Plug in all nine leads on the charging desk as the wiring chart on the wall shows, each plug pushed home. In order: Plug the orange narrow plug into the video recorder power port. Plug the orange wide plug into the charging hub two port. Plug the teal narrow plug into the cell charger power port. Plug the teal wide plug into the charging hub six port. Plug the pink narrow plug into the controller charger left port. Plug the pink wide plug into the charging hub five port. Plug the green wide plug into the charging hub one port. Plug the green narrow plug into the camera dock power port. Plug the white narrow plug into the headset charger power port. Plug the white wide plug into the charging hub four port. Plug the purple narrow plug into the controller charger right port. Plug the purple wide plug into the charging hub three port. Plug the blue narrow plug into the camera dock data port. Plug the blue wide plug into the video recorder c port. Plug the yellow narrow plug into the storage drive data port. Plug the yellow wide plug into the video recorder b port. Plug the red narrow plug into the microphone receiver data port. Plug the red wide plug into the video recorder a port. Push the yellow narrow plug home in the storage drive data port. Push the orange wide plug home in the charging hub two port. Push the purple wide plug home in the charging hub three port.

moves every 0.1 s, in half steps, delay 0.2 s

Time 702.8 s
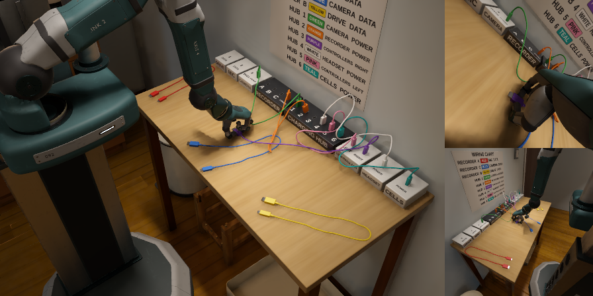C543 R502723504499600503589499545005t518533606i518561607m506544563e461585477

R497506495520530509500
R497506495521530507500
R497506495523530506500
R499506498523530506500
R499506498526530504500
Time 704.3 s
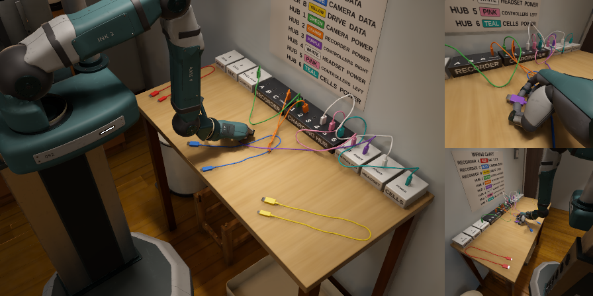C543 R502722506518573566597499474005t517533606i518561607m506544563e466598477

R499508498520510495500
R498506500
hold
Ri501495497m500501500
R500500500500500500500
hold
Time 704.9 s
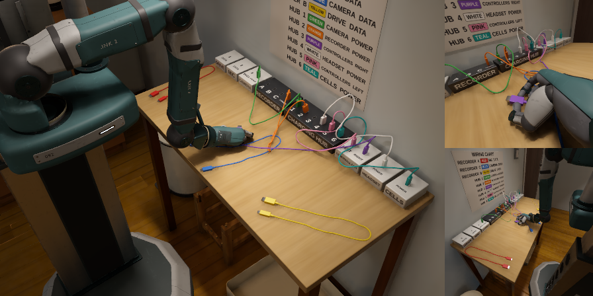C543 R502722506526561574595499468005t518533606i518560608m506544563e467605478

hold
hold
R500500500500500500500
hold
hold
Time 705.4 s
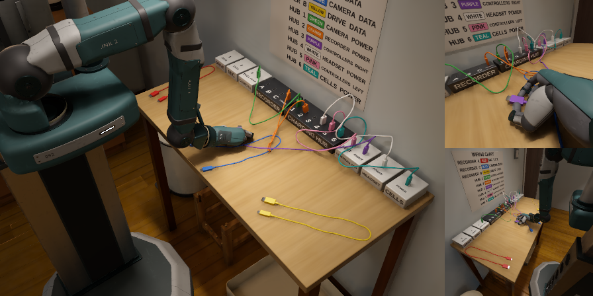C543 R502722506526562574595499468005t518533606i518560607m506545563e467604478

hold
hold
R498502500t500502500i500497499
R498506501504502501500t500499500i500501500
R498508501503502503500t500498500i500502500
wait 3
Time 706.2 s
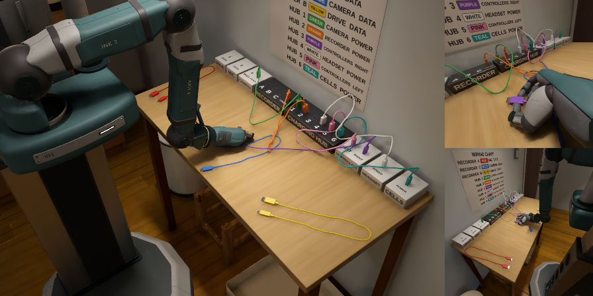C543 R502722506526561575595500467008t518531606i518562608m506545563e467605478

Rt500505500i500495500m500498512
hold
Rt500501500i500499500
R497508503t500502498i500497498m501502504
Rt500505497i501495497m501502500
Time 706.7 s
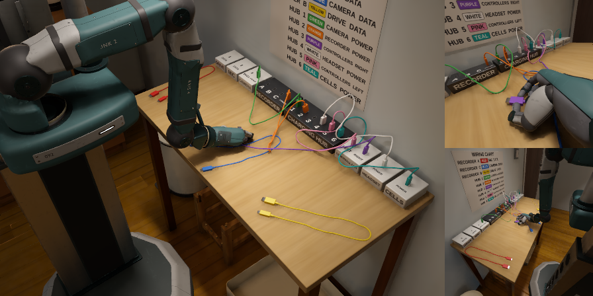C543 R502722506526561574595499467004t518532607i518561608m506542571e468605477

Rt500507497i501494497m501501498
Rm500500497
Rm500500497
Rm500500497
Rm501500497
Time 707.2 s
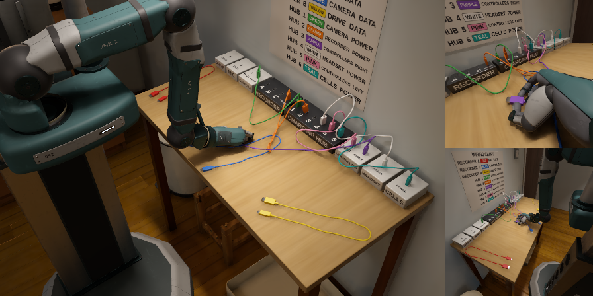C543 R502722506526562574595499467004t518533606i518561608m506543568e468605477

Rm501500497
hold
hold
Rt501507497i501493497m501500497
R495506503t501509496i502491496
R495500503m500501497
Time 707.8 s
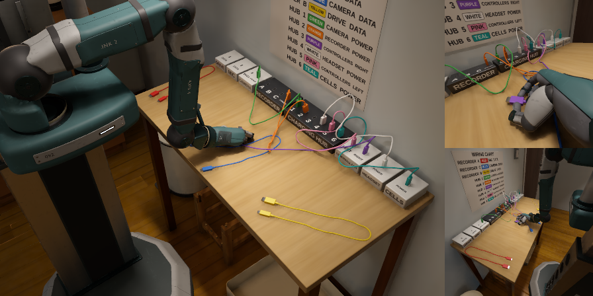C543 R502722506526561574595499468004t517533606i518561608m506544566e467605477

R498490501
R498476501500500500500i501491495m500501499
R500462500498500501500t501507497i501493497
R511448490495500503500t500504498i500496498
R525440475491504502500
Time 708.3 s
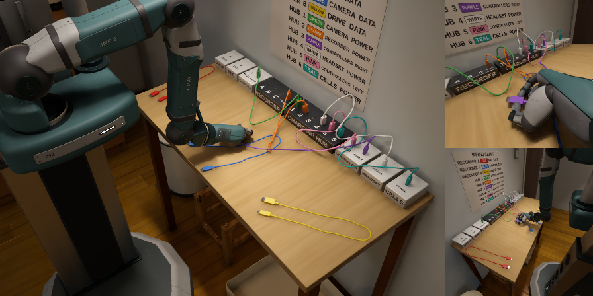C543 R502717506525562574595500468005t518533606i518560608m506545563e467599477

R544450455491508504500
R560464441491512504500
R568474434491514504500
R571478429489514503500
R572480427490514506500
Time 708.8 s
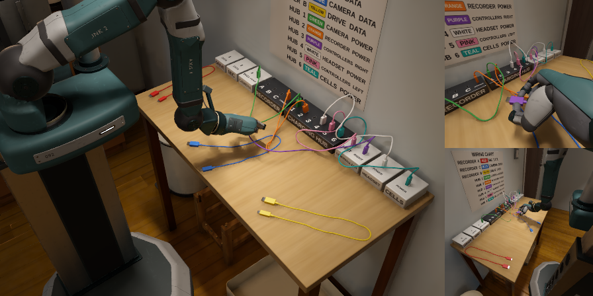C543 R515706494529569567592500460005t518533606i518560608m506545563e466584466

R572480427490512506500t500506498i501495498
R572482427490512506500t500507497i501494497
R567482430491510504500i502493497
R542488455495506503500t501508496i502492496
R515494481t501509496i501491496
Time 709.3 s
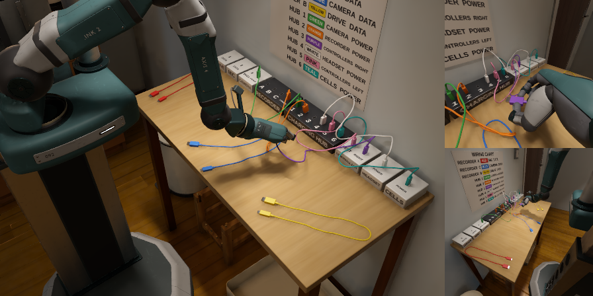C543 R533701476533576557587500450005t517533606i518561608m506545563e467579454

Rt501506497i501494497
R499500496t500504498i500496498
R499502496500500500500
hold
hold
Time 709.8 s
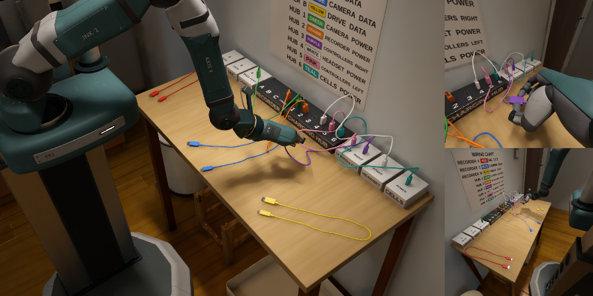C543 R535701473533576556586500449005t517533606i518560608m506545563e467578452

R500502498
hold
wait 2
B500500497
B500500488
B500500482
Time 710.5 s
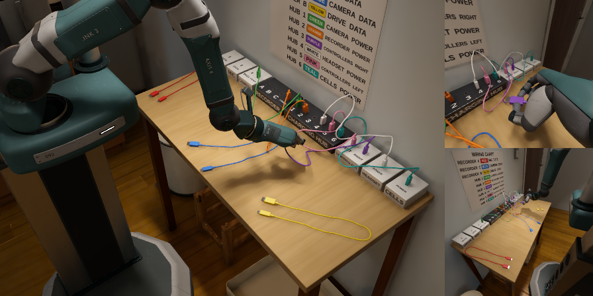C543 R535701473533576556586500449005t517533606i518560608m506545563e468579452

B500500486
B495500495
B484500500
B469500500
B456500500
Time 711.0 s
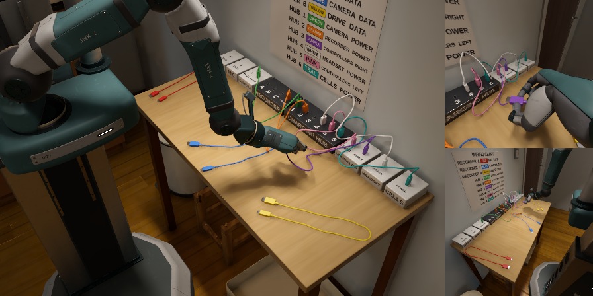C543 R536701468535576554584501445005t517533606i518560608m506545563e466579451

B446500499
B441500499
B440500499
B444500499
B451500499
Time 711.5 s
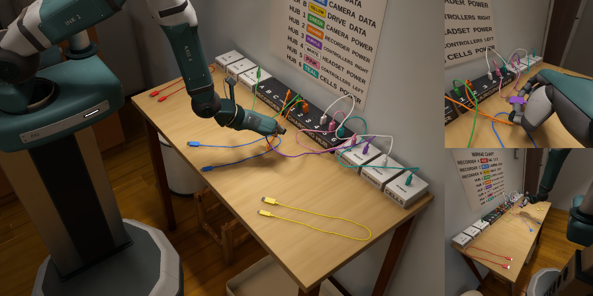C543 R521701490535576554584500445005t517533606i518560608m506545563e451579474

B461500499
B474500500
B489500500
hold
hold
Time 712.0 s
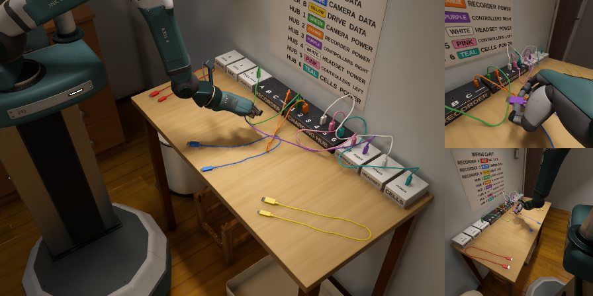C543 R510701507535576554584500445005t517533606i518561608m506545563e441579489

B499500500
R518502489495498503500
R556506466486496507500
R574506456478492510500
R566500464474484509500t500505498i501495497
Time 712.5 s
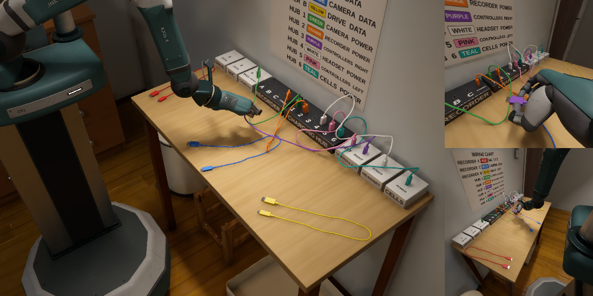C543 R513702506534578552584500446005t517533606i518561608m506545563e442580487

R549494477472480507500t500506498i501494497
R540490482473478505500t500507497i501493496
R536490485473476505500t500506497i501494497
R533488490473474505500t500504498i501495498
R530488494473474505500
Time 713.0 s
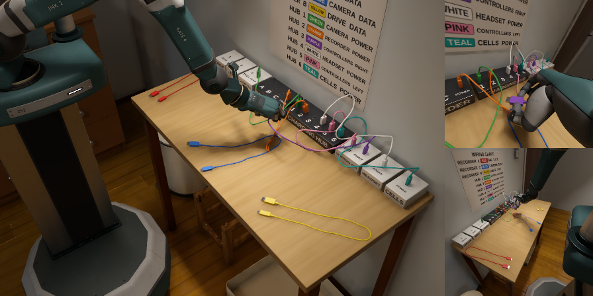C543 R527702498521591536592494461005t517533606i518560608m506545563e443582484

R528488493475474503500
R527488495475474503500
R525488497475474503500
R525488499475474503500
R525488499475474501500
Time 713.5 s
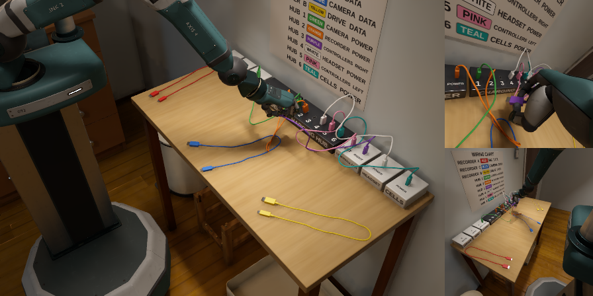C543 R535699496511598516599491486005t517533606i518560608m506545563e444583484

R525488499475472501500
R526490501477472502500
R526490503477472502500
R527490506477472502500
R529490506478472500500
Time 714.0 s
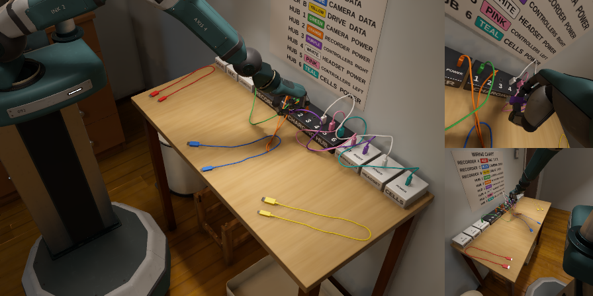C543 R542696495508600496599493513005t517532606i518560608m506545563e445587485

R529492508478472500500t500505498
R530492512478472498500t500506498i501494497
R533494517478470496500t500505498i501495497
R536498524479470494500t500506498i501494497
R540506533479472492500t500507497i501493497
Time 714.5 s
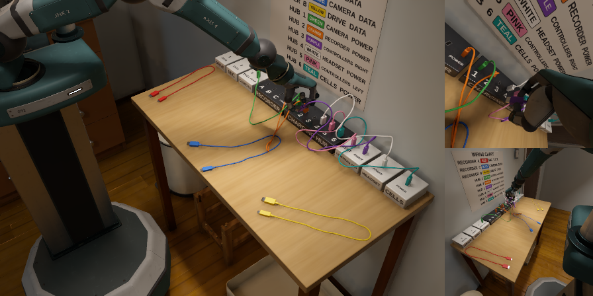C543 R550694496512597477592498540005t517533606i518560608m506545563e447593487

R542522535484474491500t501508496i502492496
R540546533487480491500t501509496
R532556525493488494500t501510496i502491495
R517550516497494495500
R507532507
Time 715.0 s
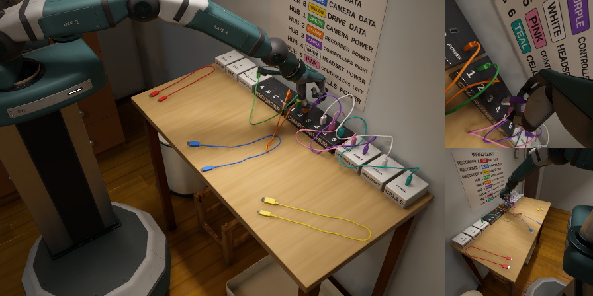C543 R561700504524591467580501560005t517533606i519560608m506545563e450612491

R502514502t501508496i501492495
R500504502t500505497i500494497
Rt500504498i500495498
hold
hold
